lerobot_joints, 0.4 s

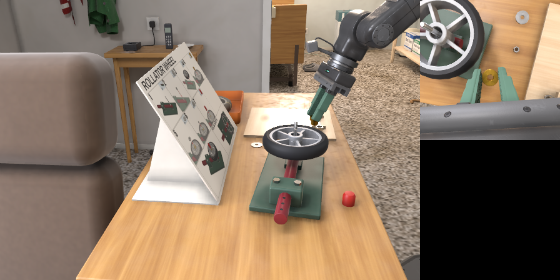R joints 1 30 100 0 25 1, 571 -78 114, 42 -1 -91, -3 -100 0, 24. Torso joints 427. Camera 952 790 457, -12 -91 -41, -99 15 -4
{"j1.pos": 1.3, "j2.pos": 30.1, "j3.pos": 99.5, "j4.pos": -0.3, "j5.pos": 25.4, "j6.pos": 0.6, "grip.pos": 21, "t1.pos": 427.0}

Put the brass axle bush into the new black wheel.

{"j1.pos": -4.3, "j2.pos": 29.7, "j3.pos": 87.1, "j4.pos": -0.3, "j5.pos": 38.4, "j6.pos": 0.5, "grip.pos": 0, "t1.pos": 427.0}
